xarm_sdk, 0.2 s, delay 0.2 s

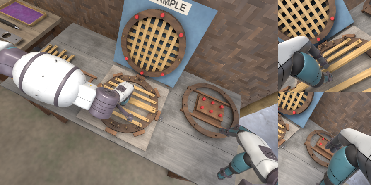R 554 -360 277, 0 0 -100, 100 0 0, 119, tips 21 -14 152, 30 130 154, 6 130 155. L 672 40 86, 9 -1 -100, -100 3 -9, 0, tips 29 -45 154, 31 -78 157, 7 -50 80. Base. Camera 386 -57 729, 48 7 -87, 37 -92 13
right.set_servo_cartesian([553.8, -359.5, 276.7, 180.0, 0.0, 90.0])
right.set_gripper_position(850)
right.move_thumb(21.3, -13.6, 151.9)
right.move_index(29.9, 129.6, 153.6)
right.move_middle(5.8, 130.3, 154.5)
left.set_servo_cartesian([671.6, 40.0, 85.6, -174.9, -0.2, -91.8])
left.set_gripper_position(0)
left.move_thumb(29.1, -45.0, 154.0)
left.move_index(31.1, -77.7, 157.3)
left.move_middle(7.3, -50.2, 80.5)
base.move(0.0, 0.0, 0.0)

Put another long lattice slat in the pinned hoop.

right.set_servo_cartesian([553.8, -359.4, 276.8, 180.0, -0.1, 90.0])
right.move_thumb(21.2, -13.5, 151.9)
right.move_index(30.0, 129.5, 153.6)
left.set_servo_cartesian([674.3, 36.4, 66.4, -174.8, 0.8, -93.9])
left.move_thumb(30.1, -53.9, 151.6)
left.move_index(30.5, -69.2, 155.2)
left.move_middle(7.3, -50.3, 80.5)
base.move(0.0, -0.1, 0.0)
